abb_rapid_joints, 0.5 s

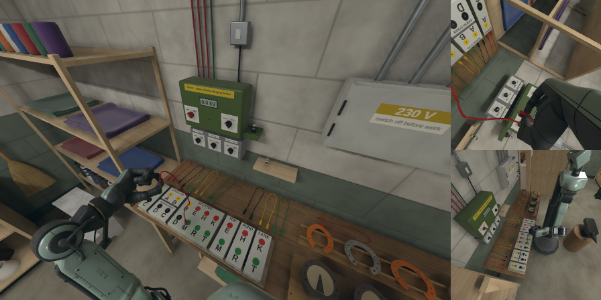R joints 4 22 132 -80 -94 -58, 427 -282 431, -56 -81 -17, 82 -57 0, 0, tips 23 43 129, 25 68 131, 8 55 76, -14 52 67. Torso joints 646. Base. Head -62 38. Camera 71 -76 839, 37 -70 -62, -88 -47 0
MoveAbsJ [4.4,22.3,131.8,-80.3,-93.7,-58.3], vmax, fine, tool0;
g_MoveTo 0.0;
Set_thumb [22.8,43.0,128.7];
Set_index [24.6,67.8,131.3];
Set_middle [8.3,54.5,75.6];
Set_ring [-13.6,52.0,67.0];
Set_torso [645.7];
Set_base [0.0,0.0,0.0];
Set_head [-62.0,38.0];

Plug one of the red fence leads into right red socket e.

MoveAbsJ [17.0,11.3,131.8,-69.6,-84.7,-49.4], vmax, fine, tool0;
Set_thumb [26.8,68.9,112.6];
Set_index [30.5,41.9,111.3];
Set_middle [8.3,54.6,75.4];
Set_ring [-13.6,51.6,67.3];
